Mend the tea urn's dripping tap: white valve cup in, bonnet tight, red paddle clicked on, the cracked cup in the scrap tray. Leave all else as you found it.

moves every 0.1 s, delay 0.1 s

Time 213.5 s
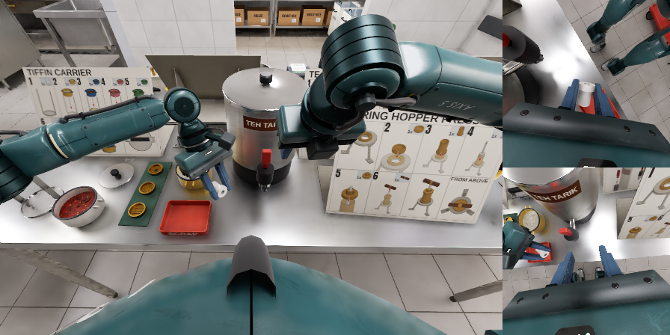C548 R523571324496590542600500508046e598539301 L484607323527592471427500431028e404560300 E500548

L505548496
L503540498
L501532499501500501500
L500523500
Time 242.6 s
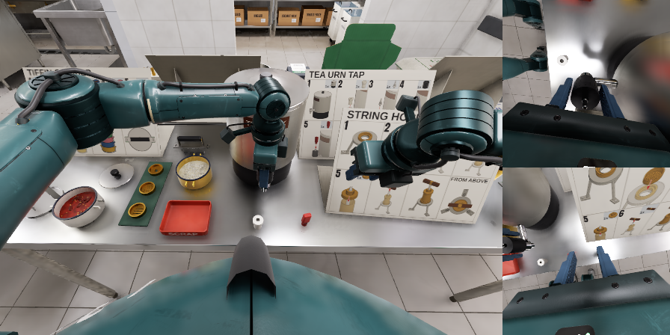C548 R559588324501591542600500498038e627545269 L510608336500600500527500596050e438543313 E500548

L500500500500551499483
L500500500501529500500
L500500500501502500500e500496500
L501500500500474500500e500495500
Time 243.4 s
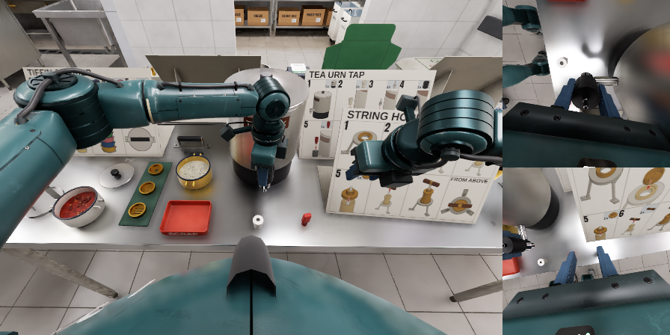C548 R559588324501591542600500498038e627545270 L510608336500600500515500599041e438543313 E500548

L501500501499444500500
L501500501499443500500
L501500502499443500500e501500500
L501500502499443500500
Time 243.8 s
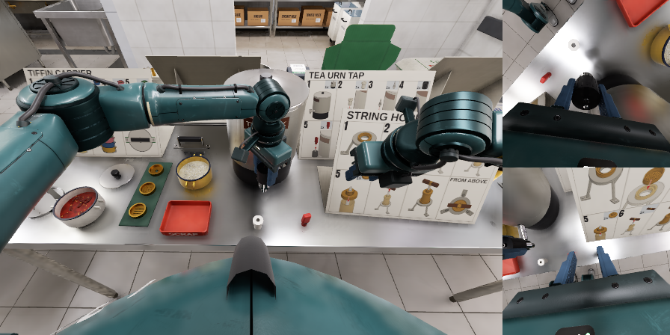C548 R559589324501591542600500498038e627545270 L510609336500600501435499576041e438544313 E500548

L500500502499443500500
L500500502499443500500e500499500
L500500502499444500500
L500500503499444500500
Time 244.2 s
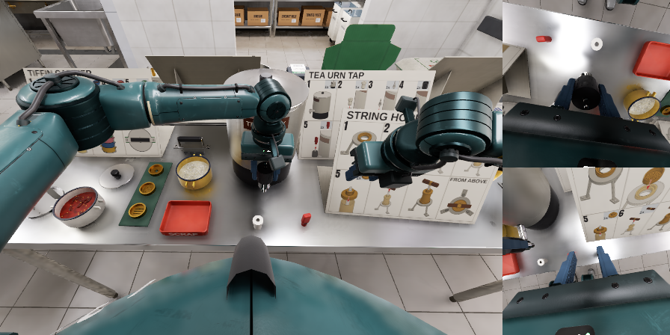C548 R559589324501591542600500498038e627545270 L511608336500600501400500501041e438544313 E500548

L499500503499447500510
L499500502499469499509
L499501501499497499500e498497500
L500500500500526500500
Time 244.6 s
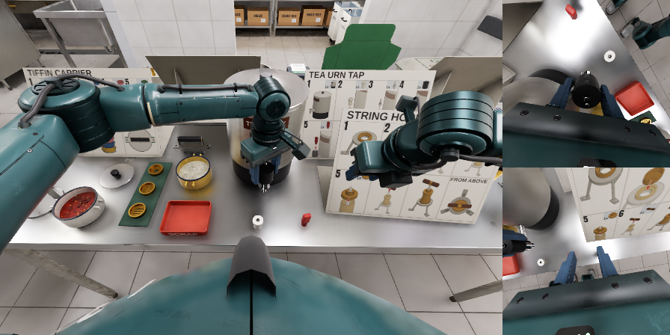C548 R559589324501591542600500498038e627545269 L510608336500600500416500446050e438545313 E500548

L500499500500547500500
L501500499500554500500
L500501500500555500500e500497500
L500500500500556500500
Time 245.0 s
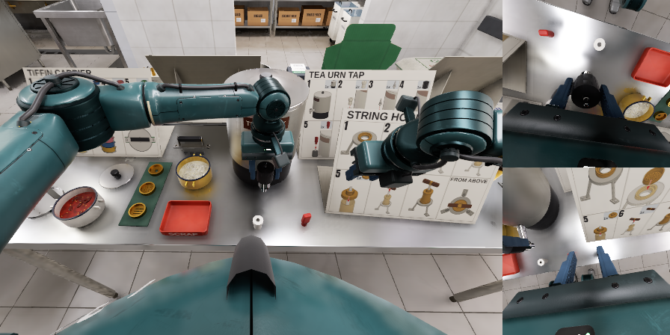C548 R559588324501591542600500498038e627545269 L511608336500600500401500512050e438544313 E500548

L500499500500556500500
L500500500500556500500
L500500500500556500500e501499500
L500500500500556500500
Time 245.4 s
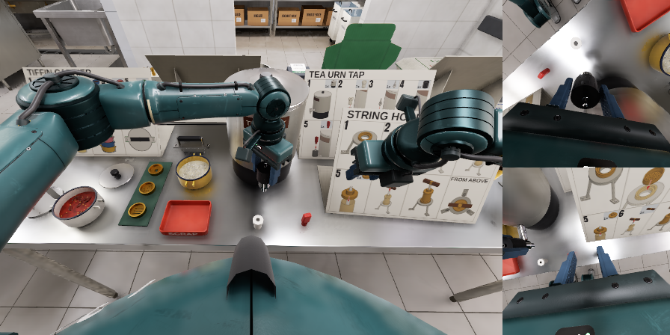C548 R559588324501591542600500498038e627545269 L510608336500600500445500583050e438544313 E500548

L500500500500555499500e499497500
L500500500500555499500
L500500500501556500500
L500500500501556500500
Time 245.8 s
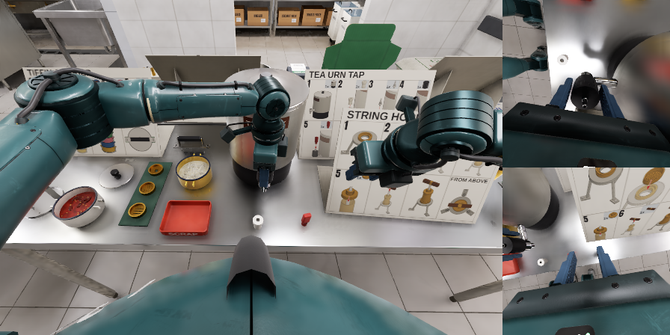C548 R559588324501591542600500498038e627545269 L510608336500600500527500596050e438543313 E500548

L500500500500551500483e501498500
L500500500500529500500
L501500500500502500500
L500500500500474500500
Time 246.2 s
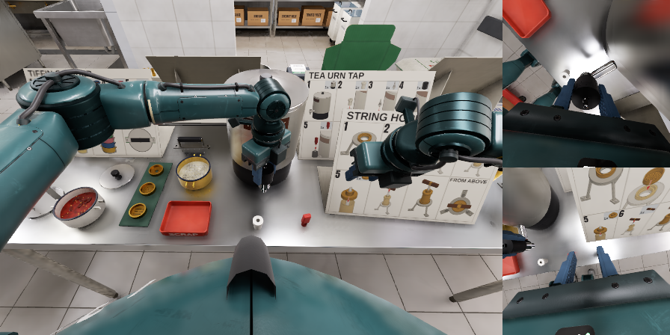C548 R559589324501591542600500498038e627546270 L510609336500600500575500567041e439543313 E500548

L500500500500453500500
L501500500500445500500e500499500
L501500501500444500490
L501500501500444500500
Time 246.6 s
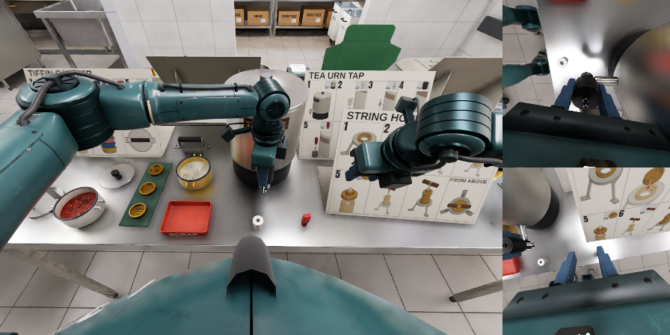C548 R559589324501591542600500498038e627546270 L510609336500600500525500597041e438544313 E500548

L501500501500444500500e500500500
L501500501500444500500
L501500502499444500500
L500500502499444500500e500500500
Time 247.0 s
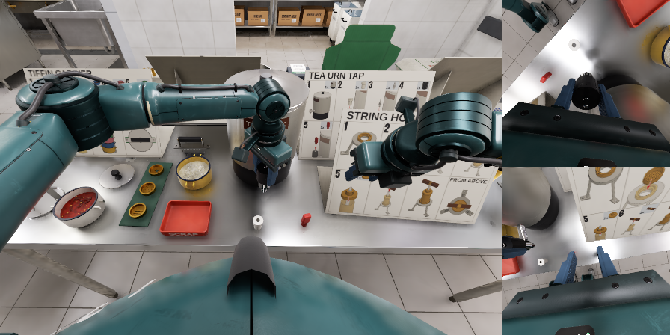C548 R559589324501591542600500498038e627546270 L510608336500600500435500576041e438544313 E500548

L500500502499444500500
L500500502499444500500
L500500502499444500500e500498500
L500500502499444500500
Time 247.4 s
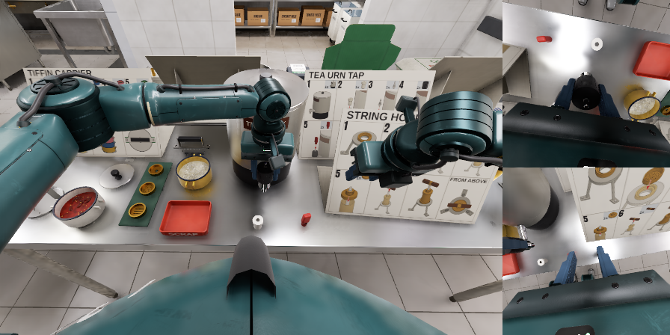C548 R559589324501591542600500498038e627545270 L511608336500600501401500512041e438544313 E500548

L499500502499447500500
L499500502499467500500
L499500502499488500500
hold
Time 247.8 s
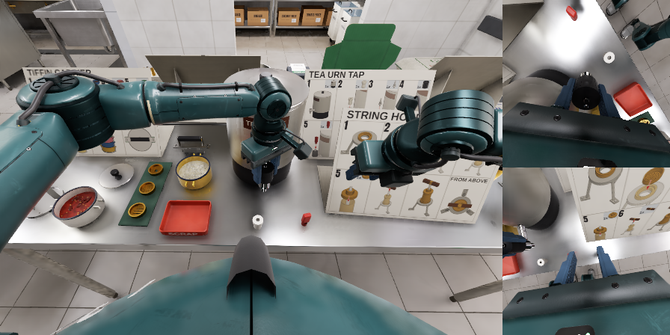C548 R559588324501591542600500498038e627545270 L511608336500600501417500444041e438544313 E500548

hold
L500500500500500500500
hold
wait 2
L499500501500503500510
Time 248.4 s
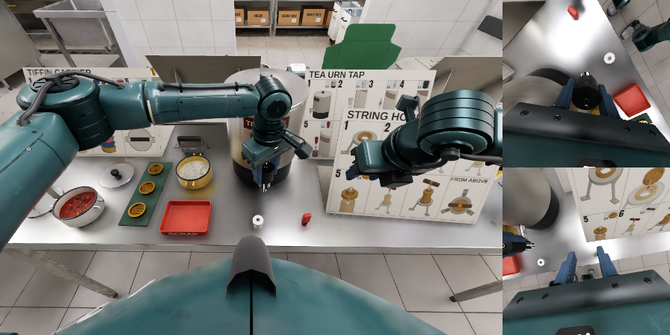C548 R559588324501591542600500498038e627545270 L511608336500600501418500443041e438544313 E500548

L499500502499510500500
L499500502499528500500
L500501500500546500500
L500500500500554499500e499498500
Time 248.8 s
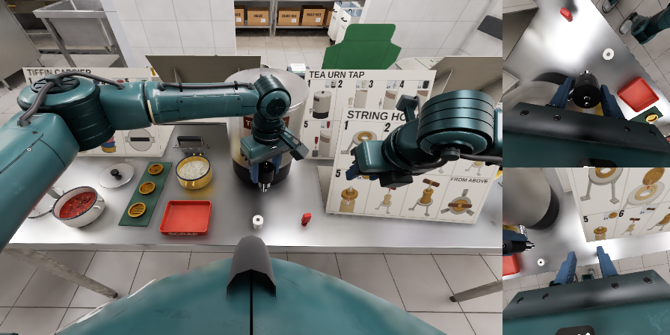C548 R559588324501591542600500498038e627545269 L511608336500600500408500462051e438544313 E500548

L500500500500556499500
L500500500501556500500
L500500499501556500500e500499500
L500500500500556500500
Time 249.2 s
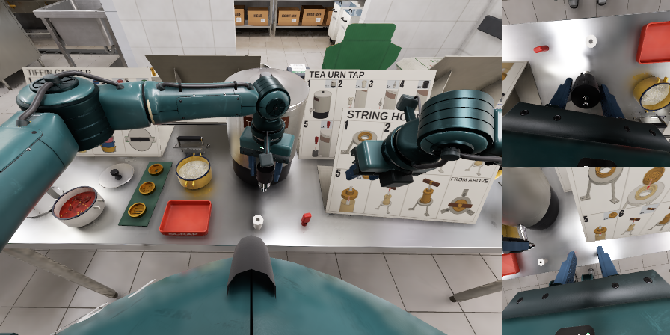C548 R559588324501591542600500498038e627545269 L511608336500600500410500543051e438544313 E500548

L500500500500555500500e500496500
L500500500500555500500
L500500500500556500500
L500500500501556499500
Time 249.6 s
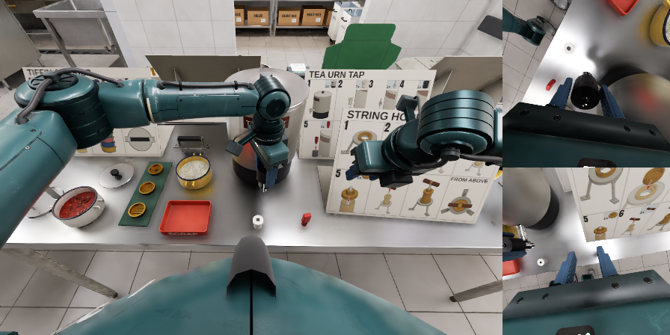C548 R559588324501591542600500498038e627545269 L510608336500600500474500596051e438543313 E500548

L500500500501556499500e499499500
L500500500500556500500
L500500500500551500482
L500500500500529500500
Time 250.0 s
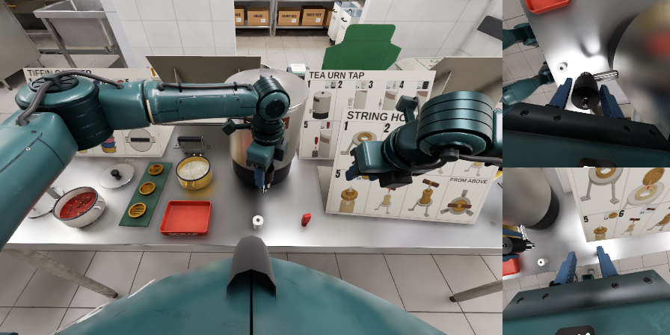C548 R559589324501591542600500498038e627545269 L510608336500600500556500583051e438544313 E500548

L500500500500502500500
L500500500500474500500e502497501
L500500500500453500500
L500500500500445501500
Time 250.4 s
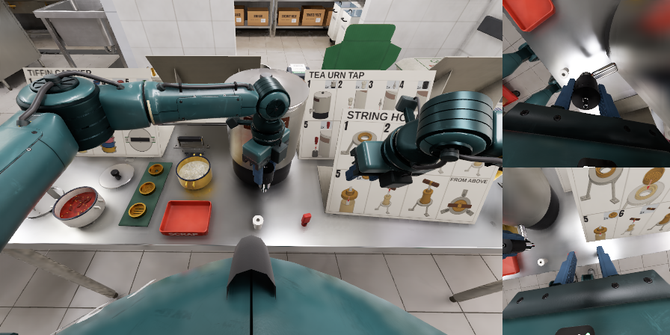C548 R559588324501591542600500498038e627545270 L510608336500600500562500578041e438543313 E500548

L501500501500444501490e502498500
L501500501500445500500
L501500501499444500500
L501500501499444501500
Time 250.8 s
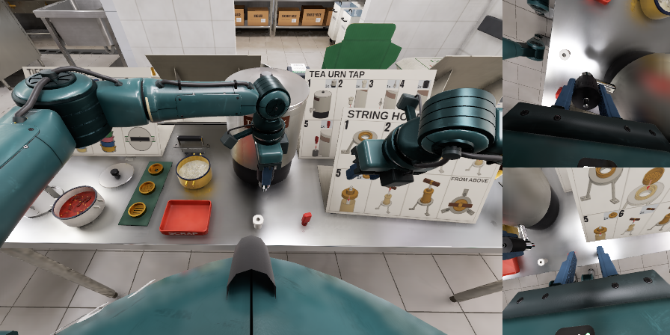C548 R559588324501591542600500498038e627545270 L510607336500600500493500600041e438543313 E500548

L500500502499444501500e502499500
L500500502499444500500
L500500502499444500500
L500500502499444500500e500499500
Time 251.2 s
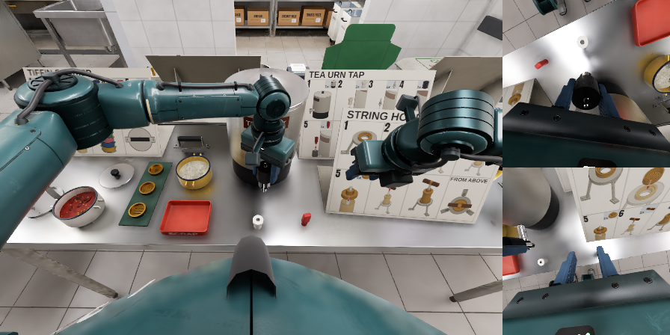C548 R559588324501591542600500498038e627545270 L510608336500600501414500551040e438543313 E500548

L500500502499444500500
L500500502499444500500
L499500502499448500510
L499500502499471500500
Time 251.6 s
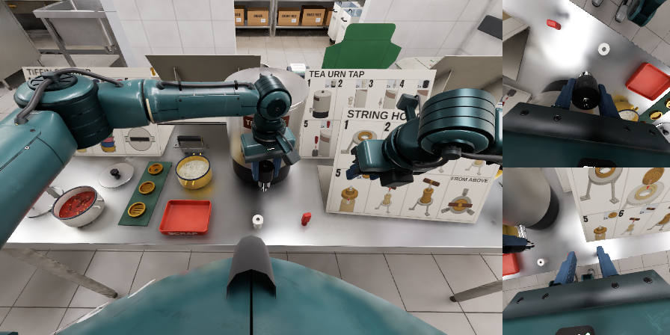C548 R559588324501591542600500498038e627545270 L511607336500600501405500469040e438543313 E500548

L499500502499498500500
L500500500499525499500
L500500499500545499500e499498500
L500500500500553500500
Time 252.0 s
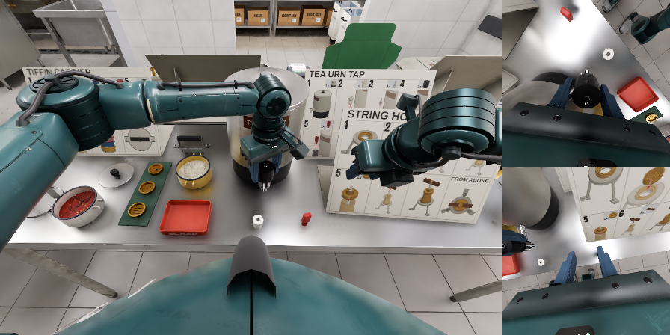C548 R559588324501591542600500498038e627545270 L510607336500600500408500461050e438544313 E500548

L500500500500555500500
L500501500500555500500e500498500
L500500500501554500500
L500500500501554500500
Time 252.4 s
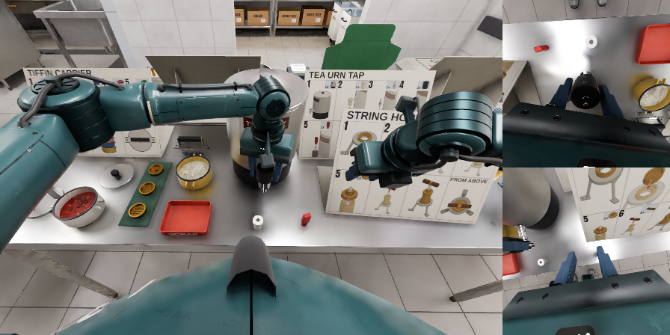C548 R559589324501591542600500498038e627545269 L510608336500600500409500541050e438544313 E500548

L500500500500555500500
L500500500500554500500e500498500
L500500500500554500500
L500500500500555500500
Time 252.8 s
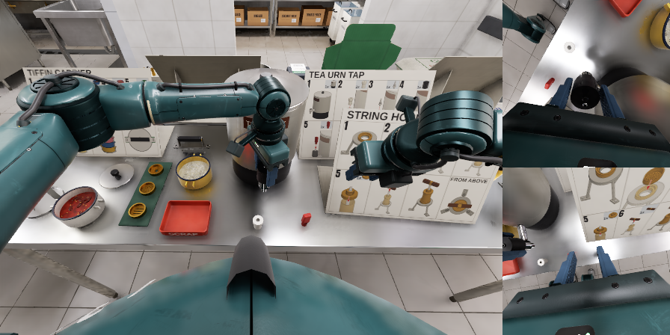C548 R559588324501591542600500498038e627545269 L510608336500600500470500595050e438544313 E500548

L500500500500550500483e500498500
L500500500500528500500
L501499500500502500500
L501499501500475500500
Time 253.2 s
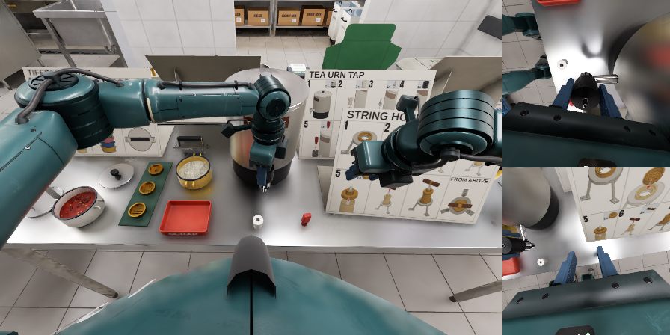C548 R559588324501591542600500498038e627545270 L510608336500600500535500594042e438543313 E500548

L501499501500454500500
L501499501500446500500e500498500
L501498501500444500500
L501498501500444500500
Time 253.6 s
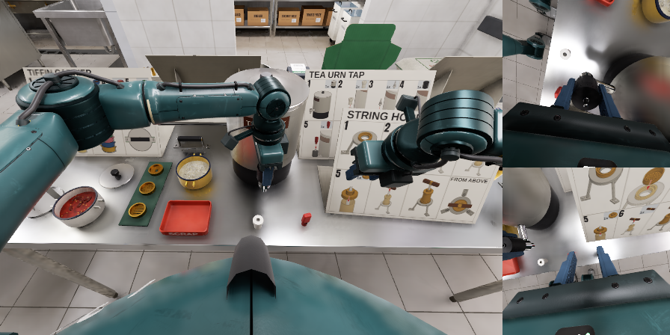C548 R559588324501591542600500498038e627545270 L510608336500600500479500598042e438543313 E500548

L501498502500444500500
L500498502500445500500e500499500
L500497502500445500500
L500498502499444500500e500499500
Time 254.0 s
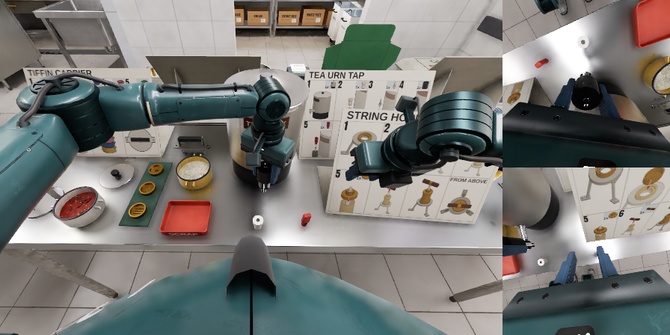C548 R559589324501591542600500498038e627545270 L511608336500600500414500550042e438544313 E500548

L500499502500444500500
L500499501500444501500e500499500
L500499502500448501500
L500499502500468500500
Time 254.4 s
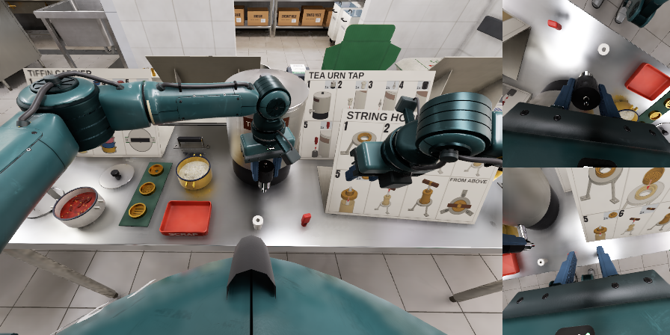C548 R559589324501591542600500498038e627545270 L511607336500600500405500469042e438544313 E500548

hold
L499500500
hold
hold
